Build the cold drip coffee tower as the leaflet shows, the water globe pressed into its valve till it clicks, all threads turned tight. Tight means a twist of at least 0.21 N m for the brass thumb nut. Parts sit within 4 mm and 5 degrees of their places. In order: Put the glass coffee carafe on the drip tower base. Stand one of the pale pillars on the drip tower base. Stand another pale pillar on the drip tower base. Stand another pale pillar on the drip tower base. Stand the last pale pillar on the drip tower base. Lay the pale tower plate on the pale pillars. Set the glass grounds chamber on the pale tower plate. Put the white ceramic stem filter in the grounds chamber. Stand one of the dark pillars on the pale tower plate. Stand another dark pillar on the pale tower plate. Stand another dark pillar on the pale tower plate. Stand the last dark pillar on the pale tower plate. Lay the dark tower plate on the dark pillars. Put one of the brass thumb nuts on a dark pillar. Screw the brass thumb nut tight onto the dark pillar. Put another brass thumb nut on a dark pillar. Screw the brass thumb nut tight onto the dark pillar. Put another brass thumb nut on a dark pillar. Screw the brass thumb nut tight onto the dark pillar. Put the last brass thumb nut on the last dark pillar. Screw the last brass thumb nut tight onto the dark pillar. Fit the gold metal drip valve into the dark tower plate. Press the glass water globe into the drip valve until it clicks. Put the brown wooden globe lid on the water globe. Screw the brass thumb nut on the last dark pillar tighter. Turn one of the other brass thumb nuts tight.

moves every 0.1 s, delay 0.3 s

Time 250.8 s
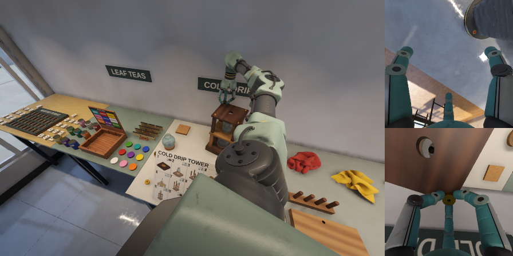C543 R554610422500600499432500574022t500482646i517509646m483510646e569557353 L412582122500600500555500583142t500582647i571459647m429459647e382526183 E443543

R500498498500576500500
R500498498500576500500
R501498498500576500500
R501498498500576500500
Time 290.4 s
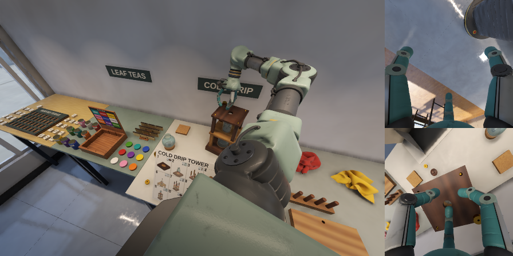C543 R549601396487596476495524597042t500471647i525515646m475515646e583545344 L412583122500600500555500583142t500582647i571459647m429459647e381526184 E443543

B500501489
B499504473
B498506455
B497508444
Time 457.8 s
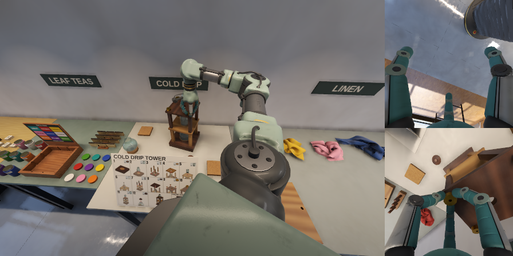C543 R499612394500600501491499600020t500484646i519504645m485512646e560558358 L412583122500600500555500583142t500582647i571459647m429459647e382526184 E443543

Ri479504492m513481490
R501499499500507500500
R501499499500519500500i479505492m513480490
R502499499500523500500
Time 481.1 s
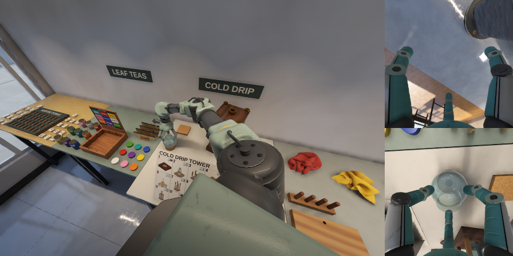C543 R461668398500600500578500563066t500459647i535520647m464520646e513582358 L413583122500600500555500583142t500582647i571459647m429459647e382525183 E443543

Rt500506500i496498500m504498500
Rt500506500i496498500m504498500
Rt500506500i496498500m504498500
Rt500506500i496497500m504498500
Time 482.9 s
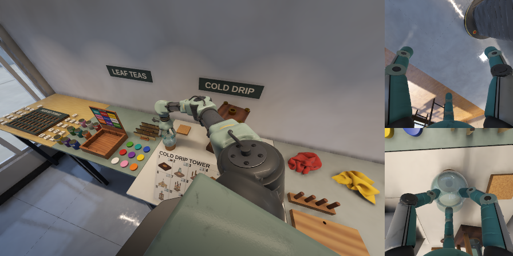C543 R461664398500600500578500563042t500473646i526515646m474516646e514581358 L413583122500600500555500583142t500582647i571459647m429459647e382525183 E443543

R510423504
R512422505
R512422506
R514422507e509463503
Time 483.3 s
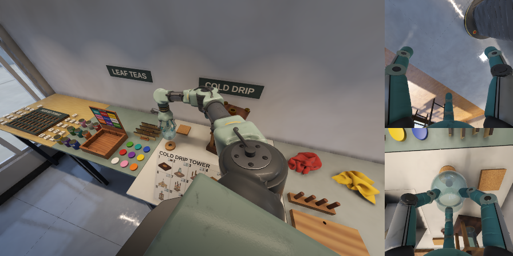C543 R462645399500600500578500563042t500473646i526515646m474516646e520572361 L413583121500600500555500583142t500582647i571459647m429459647e382525183 E443543

R514422507
R515422507
R516423507
R518423508500499500500
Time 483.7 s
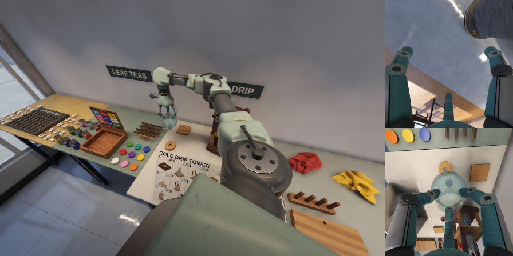C543 R466620402500600500578500563042t500473646i526515646m474516646e525560363 L413583122500600500555500583142t500582647i571459647m429459647e382525183 E443543

R519424509
R521424510500498500500
R523428512500498500500
R525439513500497500500
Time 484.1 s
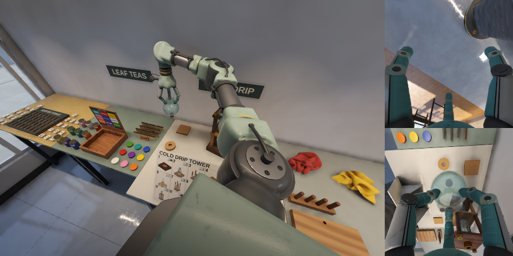C543 R471595405500600500578500563042t500473646i526515646m474516646e527549363 L413583122500600500555500583142t500582647i571459647m429459647e382525183 E443543

R525453513
R519471509501498499500
R511485504
hold
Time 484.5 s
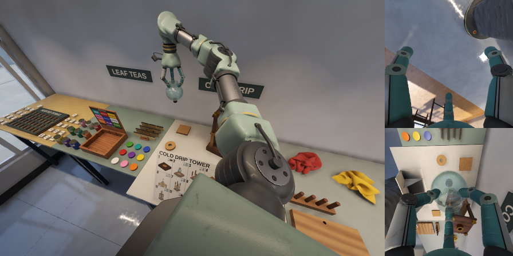C543 R478574409499600500576501565042t500473646i526515646m474516646e526537361 L413583122500600500555500583142t500582647i571459647m429459647e382525183 E443543

hold
hold
B499500499
B492499490
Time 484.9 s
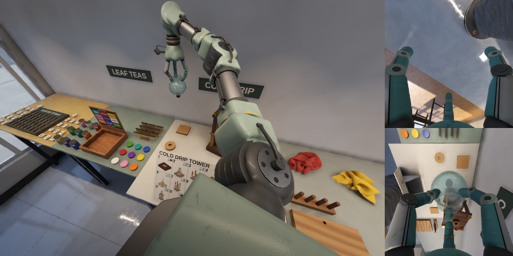C543 R482569411500600501575500566042t500473646i526515646m474516646e525534360 L413583122500600500555500583142t500582647i571459647m429459647e382525183 E443543

B481497473
B468496456
B459496444
B455495440
B458495443
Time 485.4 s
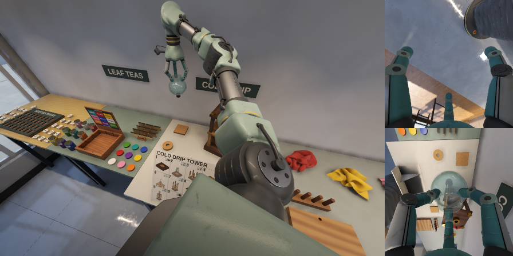C543 R482569411501600501575499566042t500473646i526515646m474516646e529534360 L414583121501600500555500583142t500582647i571459647m429459647e385525182 E443543

B466496453
Rt500520491m525484487 B478498468
R486500499500500499500
R489500500
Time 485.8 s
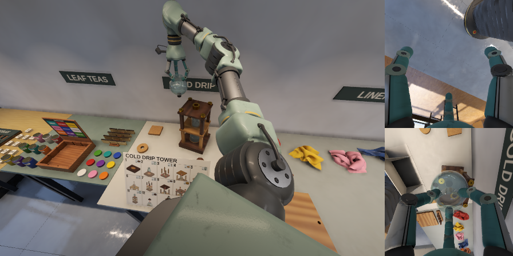C543 R482568411499600501575500566042t500473646i526515646m474516646e525534360 L413582121499600500555500584142t500582647i571459647m429459647e380525182 E443543

hold
hold
hold
hold
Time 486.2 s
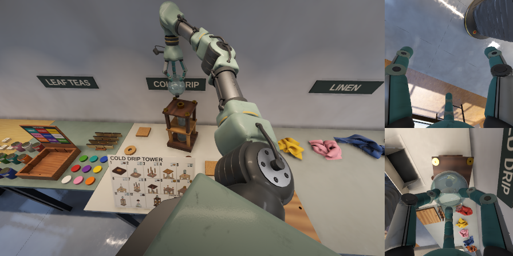C543 R480569411500600501575500566042t500473646i526515646m474515646e522534361 L411583122500600500555500583142t500582647i571459647m429459647e380526185 E443543

hold
hold
hold
hold
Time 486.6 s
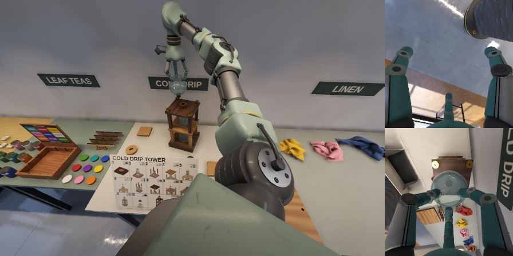C543 R482569411500600501575500566042t500473646i526515646m474515646e527534360 L413583121500600500555500583142t500582647i571459647m429459647e383525182 E443543

hold
hold
hold
R504498498 L503499498
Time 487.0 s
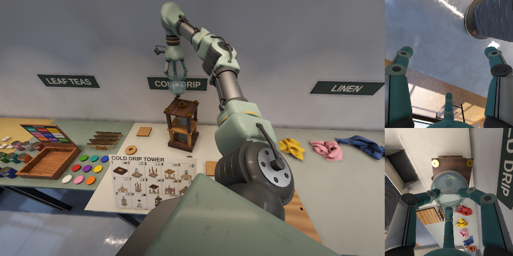C543 R481569411500600501575500566042t500473646i526515646m474515646e525534361 L412583122500600500555500583142t500582647i571459647m429459647e382525184 E443543

R507505499503498501500
R511512502504497502500
R515521503502498501500
R517524504498500499500
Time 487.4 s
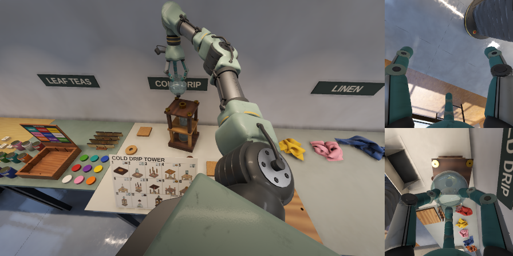C543 R482569411500600501575500566042t500473646i526515646m474515646e526534360 L413583121500600500555500583142t500582647i571459647m429459647e382525183 E443543

R513519502
R507510500498501499500
hold
hold
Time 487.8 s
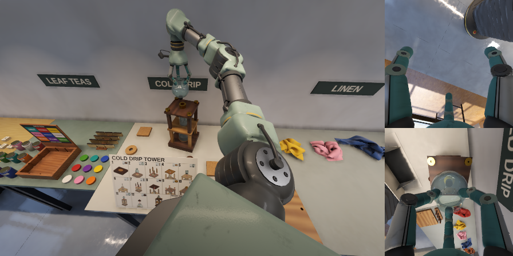C543 R486575413499600503574499567042t500473646i526515646m474515646e532538361 L412583122500600500555500583142t500582647i571459647m429459647e382525183 E443543

hold
hold
hold
R500502499
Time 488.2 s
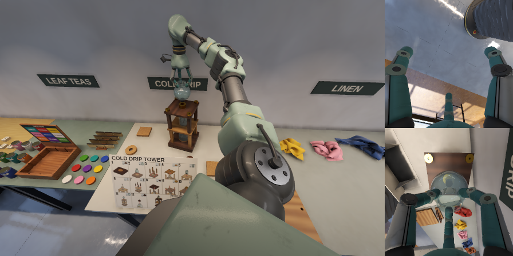C543 R487578413500600501574500567042t500473646i526515646m474515646e532540362 L412583122500600500555500583142t500582647i571459647m429459647e382525183 E443543

R499507499
R499508498
R499505498
R500502498
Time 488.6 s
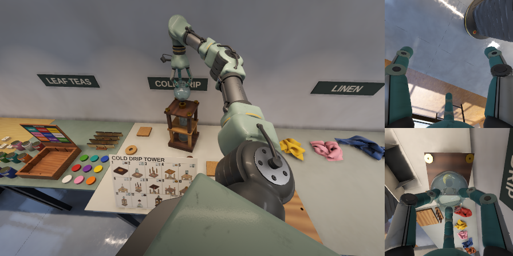C543 R487578413500600501574499567042t500473646i526515646m474515646e532540362 L412583122500600500555500583142t500582647i571459647m429459647e382525183 E443543

hold
hold
hold
hold
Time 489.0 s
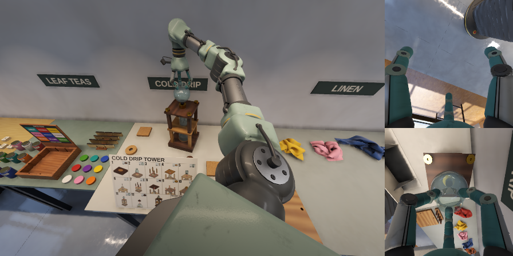C543 R487581413500600501574499567042t500473646i526515646m474515646e532541362 L413583122500600500555500583142t500582647i571459647m429459647e382525183 E443543

R500498497501500500500
R500500497
R500503498
R500505498
R501507498
R501508498
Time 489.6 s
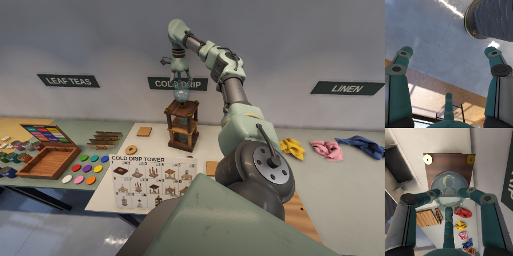C543 R487581413500600501574499567042t500473646i526515646m474515646e533541362 L413583122500600500555500583142t500582647i571459647m429459647e382525183 E443543

R501509498
R501507498
R501505498i474484485
hold
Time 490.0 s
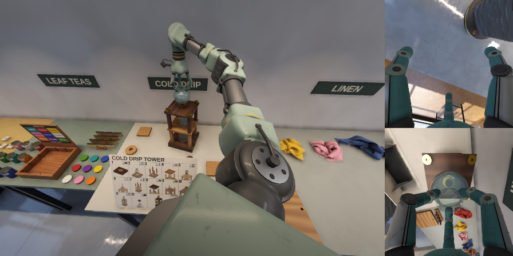C543 R486584413500600501574499567042t500473646i526515646m474515646e533543362 L412583122500600500555500583142t500582647i571459647m429459647e382525183 E443543

hold
hold
R500502498
R500505499
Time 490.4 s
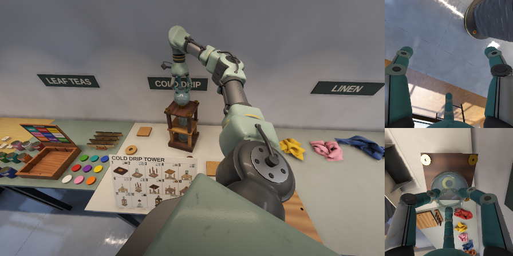C543 R487586413500600501574499567042t500473646i526515646m474515646e534544362 L412583122500600500555500583142t500582647i571459647m429459647e382525183 E443543

R501507499
R501509499
R501511499
R501513500
R501513500t500521491i474485487m525485488
R501514501
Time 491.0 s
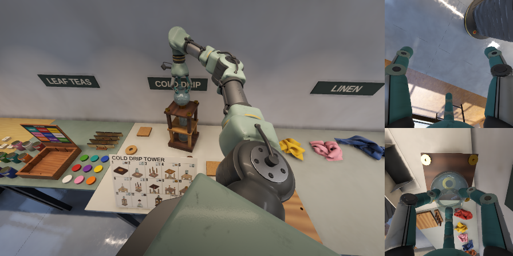C543 R486587413500600502574499567042t500473646i526515646m474515645e534545363 L412583122500600500555500583142t500582647i571459647m429459647e382525184 E443543

hold
hold
hold
R502509501
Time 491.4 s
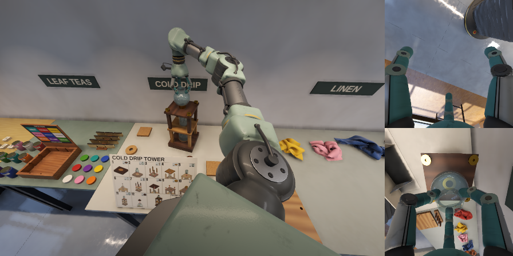C543 R486587414500600503574498567042t500474646i526515645m474516645e534545364 L412583122500600500555500583142t500582647i571459647m429459647e382526185 E443543

R502504501
R502499501
R502495500
R502492499
R502489498
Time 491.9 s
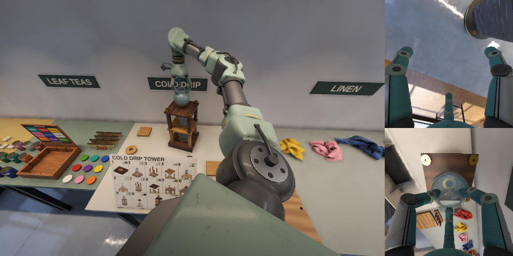C543 R486587414500600502574498567042t500474646i526515645m474516645e533545363 L412583122500600500555500583142t500582647i571459647m429459647e382526185 E443543

R502488498
R501489497
hold
hold
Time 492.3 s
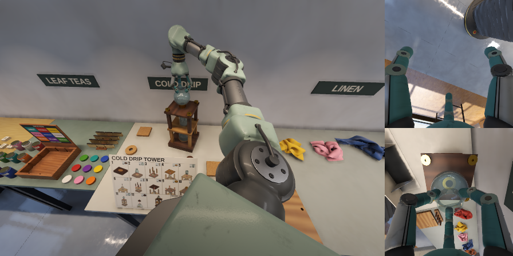C543 R487586413500600501574499567042t500474646i526515646m474516645e534544362 L412583122500600499555500583142t500582647i571459647m429459647e382525183 E443543

hold
hold
R501501498
R501503498
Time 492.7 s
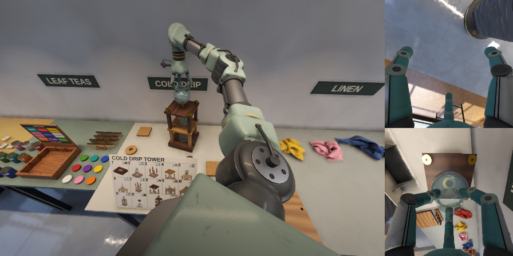C543 R486584413500600501574499567042t500474646i526515646m474516645e533543362 L413583122500600500555500583142t500582647i571459647m429459647e382525183 E443543

R501505498
R501505498
hold
hold
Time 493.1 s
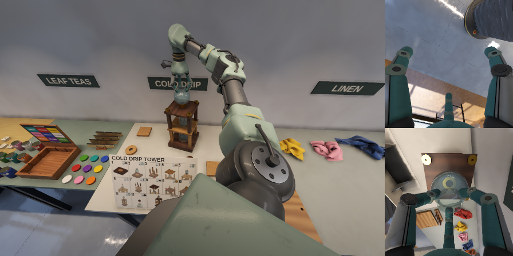C543 R487585413500600501574499567042t500474646i526515646m474516645e534543362 L413583122500600500555500583142t500582647i571459647m429459647e382525183 E443543

hold
Rt500516494i480488492m520488492
Rt500505498i493496498m507496498
Rt500499500i501500500m499500500
Rt500498500i501501500m498501500
Rt500497500i502501500m497501500
Rt500496500i503502500m497502500
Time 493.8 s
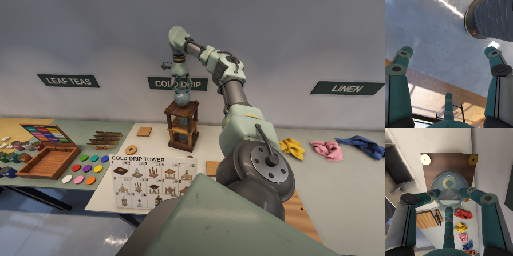C543 R487587413500600501574499567045t500472646i527516646m473517646e534544362 L412583122500600500555500583142t500582647i571459647m429459647e382525183 E443543

Rt500489500i509505500m492504500
Ri509505500m494503500
Ri505502500
Rt500497500i501500500
hold
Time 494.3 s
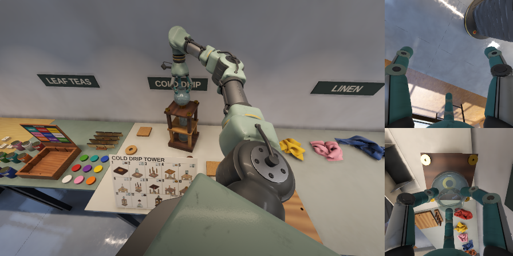C543 R487587413500600501574499567054t500467646i531518646m469519646e534544362 L412583122500600500555500583142t500582647i571459647m429459647e382525183 E443543

R501494498
R501489498
R500480498
R502473496500500499500t500503500i497498500m503498500
R509462482500496495500t500511500i490494500m509494500
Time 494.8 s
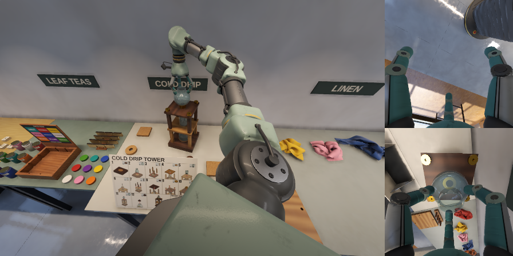C543 R487586413500600501574499567066t500460646i536521646m465521646e534544362 L412583122500600500555500583142t500582647i571459647m429459647e382525183 E443543

R517457465500492490500e515467492
R523470449501487489500t500511500i490494500m509494500e535472490
R527491439502484489500t500501500i499499500m501499500e547483489
R528520437501482492500t500507498i491495497m509495497e550505492
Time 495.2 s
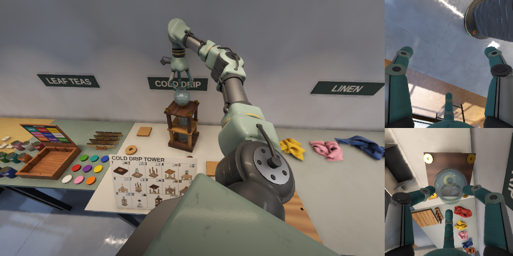C543 R487579412502600501574498567059t500463646i533519646m468519646e533540362 L412583122500600500555500583142t500582647i571459647m429459647e382525183 E443543

R525541439501481494500t500504500i496498500m503498500
R521557446501480497500t500503501m503499501
R517565452501480498500t500501502m501500502
R514570457501480500500t500505499i493496498m507496498
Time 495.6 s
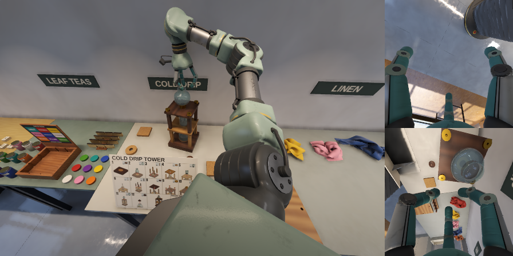C543 R495573395513599505561488578041t500472646i525514646m475514646e547534359 L413583122500600500555500583142t500582647i571459647m429459647e382525184 E443543

R512572460501480501500t500501500i499500500m501500500
R510574464501479501500m500500501
R509575468500479502500
R507576472500479502500
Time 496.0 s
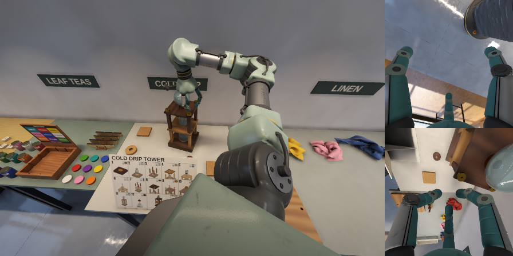C543 R500593379514598510542485589032t500476647i520512646m479512646e560545357 L412583122500600500555500583142t500582647i571459647m429459647e382525184 E443543

R505577475499478503500
R503578479499478503500
R501579483498477503500
R499580488497477503500
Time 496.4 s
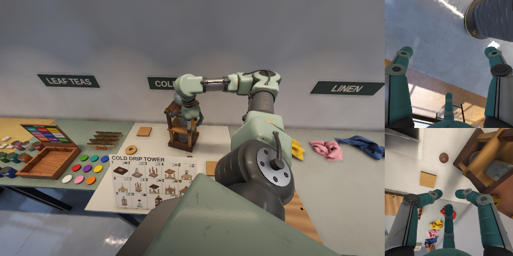C543 R503618369511598514521484597031t500476647i520512646m479512647e567554355 L412583122500600500555500583142t500582647i571459647m429459647e382525184 E443543

R497580492496476503500e473512511
R494580500494476503500e465517512
R490578508492475503500e460523512
R487568515491478502500e459527510
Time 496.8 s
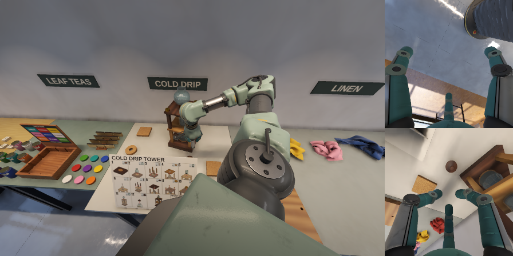C543 R503644363505599514496487599032t500476647i520512646m479512647e565558356 L412583122500600500555500583142t500582647i571459647m429459647e382525184 E443543

R485555520491481501500
R488534517494488501500
R493517510
R497505503499497501500
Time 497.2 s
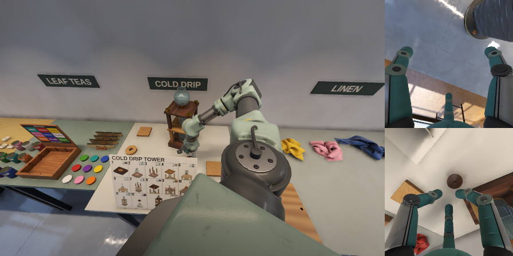C543 R501670365500600506470495595032t500476647i520512646m479512647e553565359 L412583122500600500555500583142t500582647i571459647m429459647e382525184 E443543

R500500500
hold
R501498499500500500500
hold
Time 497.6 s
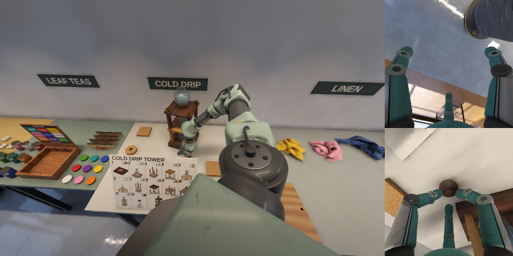C543 R498680369499600500460500592032t500476647i520512646m479512647e546569360 L412583122500600500555500583142t500582647i571459647m429459647e382525183 E443543

R501502499
R501509500500500499500
R501516500
R501517500500500499500
